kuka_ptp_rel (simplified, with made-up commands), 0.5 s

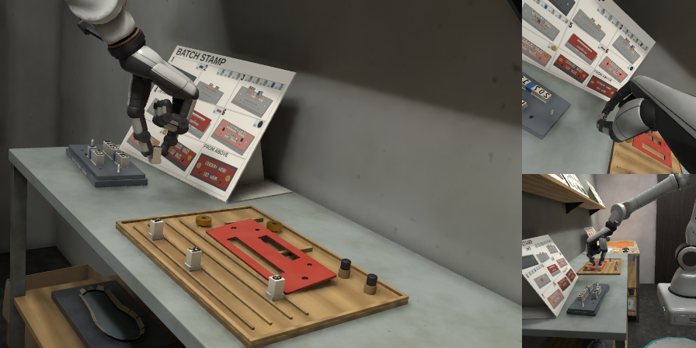R joints 12 -16 131 2 34 -26, 515 -59 110, -1 -1 -100, 100 -5 0, 0, tips 30 49 176, 30 83 178, 7 58 91, -14 53 83, -30 53 77. Torso joints 365. Base. Camera 16 -1037 388, 58 76 -27, 81 -58 12

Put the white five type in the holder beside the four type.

PTP_REL {A1 -26.32, A2 -1.79, A3 2.17, A4 -32.08, A5 2.34, A6 48.76}
GRIP(0.3)
